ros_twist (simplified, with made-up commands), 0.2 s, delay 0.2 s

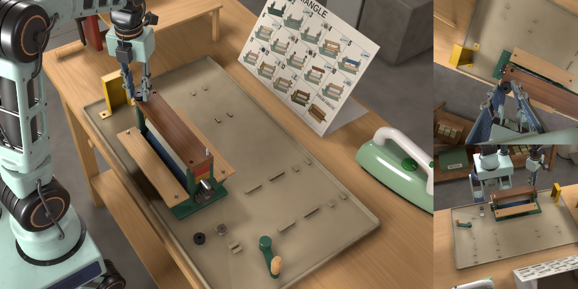R 369 211 226, 0 0 -100, 63 -78 0, 29. Base. Camera -9 -695 1112, 37 55 -75, 83 -56 0

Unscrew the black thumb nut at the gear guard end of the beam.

twist: {linear: {x: 0.001, y: -0.001, z: 0.001}, angular: {x: 0.00, y: 0.00, z: 2.09}}
gripper: {position: 0.021}
cmd_vel: {linear: {x: 0.000, y: 0.000}, angular: {z: 0.00}}
